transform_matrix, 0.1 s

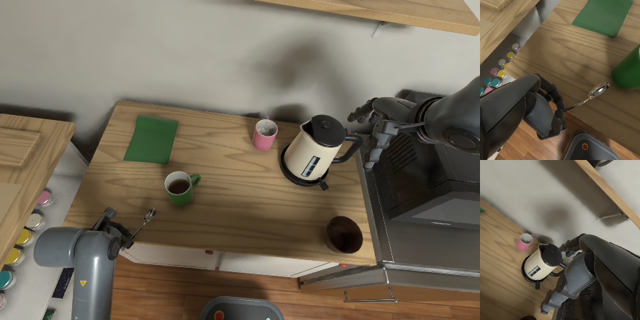R 505 -96 388, 0 0 -100, 100 0 0, 96, tips 17 -13 122, 29 106 123, 6 107 125, -18 107 121. L 332 413 43, -2 -59 -81, -51 -69 52, 0, tips 17 -37 108, 24 -50 110, 6 -44 64, -14 -42 57. Camera 194 178 767, 51 -6 -86, 7 -99 11
right matrix: 0.001 1.000 -0.001 0.505 1.000 -0.001 -0.005 -0.096 -0.005 -0.001 -1.000 0.388; gripper: 0.096; thumb: 0.017 -0.013 0.122; index: 0.029 0.106 0.123; middle: 0.006 0.107 0.125; ring: -0.018 0.107 0.121
left matrix: 0.860 -0.509 -0.016 0.332 -0.419 -0.689 -0.592 0.413 0.290 0.516 -0.806 0.043; gripper: 0.000; thumb: 0.017 -0.037 0.108; index: 0.024 -0.050 0.110; middle: 0.006 -0.044 0.064; ring: -0.014 -0.042 0.057

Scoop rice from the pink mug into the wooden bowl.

right matrix: 0.001 1.000 0.000 0.505 1.000 -0.001 -0.003 -0.096 -0.003 0.000 -1.000 0.388
left matrix: 0.917 -0.394 0.058 0.317 -0.220 -0.623 -0.750 0.405 0.332 0.675 -0.659 0.042; thumb: 0.019 -0.049 0.101; index: 0.023 -0.039 0.101; middle: 0.006 -0.045 0.064; ring: -0.013 -0.043 0.057
